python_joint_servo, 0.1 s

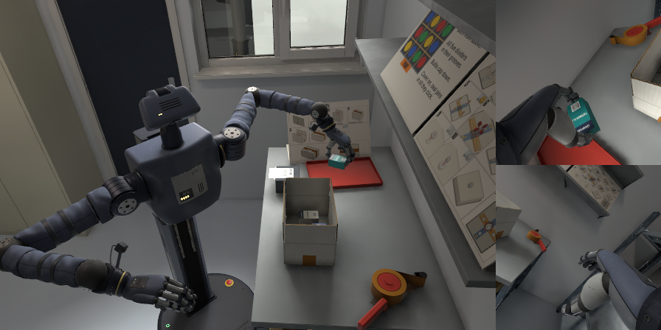R joints -11 88 18 123 113 -33 -22, 479 -262 286, 35 35 -87, 62 61 50, 88, tips 15 -5 124, 21 99 125, 4 99 125, -13 99 122, -28 99 105. L joints 79 130 -81 112 98 -51 3, 274 612 213, 3 -6 -100, -94 -35 0, 65, tips 15 -7 125, 23 -87 126, 7 -87 125, -10 -41 57, -22 -41 52. Torso joints 732. Base. Camera 1068 -416 1095, -67 47 -57, 62 78 -8
right.servo_j([-0.189, 1.533, 0.318, 2.153, 1.967, -0.569, -0.380])
right.gripper.move(0.088)
right.move_thumb(0.015, -0.005, 0.124)
right.move_index(0.021, 0.099, 0.125)
right.move_middle(0.004, 0.099, 0.125)
right.move_ring(-0.013, 0.099, 0.122)
right.move_little(-0.028, 0.099, 0.105)
left.servo_j([1.380, 2.273, -1.408, 1.961, 1.718, -0.887, 0.060])
left.gripper.move(0.065)
left.move_thumb(0.015, -0.007, 0.125)
left.move_index(0.023, -0.087, 0.126)
left.move_middle(0.007, -0.087, 0.125)
left.move_ring(-0.010, -0.041, 0.057)
left.move_little(-0.022, -0.041, 0.052)
torso.move(0.732)
base.move(0.000, 0.000, 0.000)

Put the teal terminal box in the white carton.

right.servo_j([-0.190, 1.533, 0.316, 2.152, 1.968, -0.566, -0.383])
right.gripper.move(0.089)
right.move_thumb(0.016, -0.004, 0.124)
right.move_ring(-0.012, 0.098, 0.122)
left.servo_j([1.414, 2.241, -1.285, 2.031, 1.839, -1.034, -0.063])
left.gripper.move(0.050)
left.move_thumb(0.016, -0.029, 0.122)
left.move_index(0.023, -0.076, 0.125)
left.move_middle(0.007, -0.075, 0.123)
left.move_ring(-0.010, -0.042, 0.056)
left.move_little(-0.021, -0.041, 0.051)
torso.move(0.733)
